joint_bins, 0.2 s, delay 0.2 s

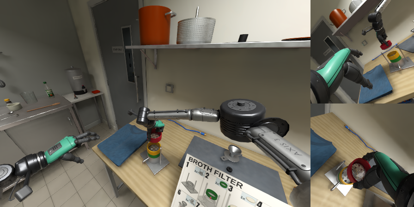R joints 90 16 -105 80 57 -87 111, 555 -62 233, 0 1 -100, 75 -67 -1, 83, tips 15 -1 124, 23 97 125, 5 97 125, -10 43 56, -22 42 51. L joints -6 21 22 114 88 -64 -57, 449 249 285, 48 -47 -74, -52 53 -67, 96, tips 15 12 123, 24 -105 124, 6 -106 125, -10 -40 66, -21 -39 60. Torso joints 446. Base. Camera 92 -12 684, 88 -11 -46, -12 -99 0

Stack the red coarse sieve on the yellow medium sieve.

120 125 125 122 123 133 131 180 128 128 128 128 128 128 128 128 128 128 128 128 128 128 128 128 128 128 128 128 128 128 255 128 128 128 128 128 128 128 128 128 128 128 128 128 128 128 128 128 128 128
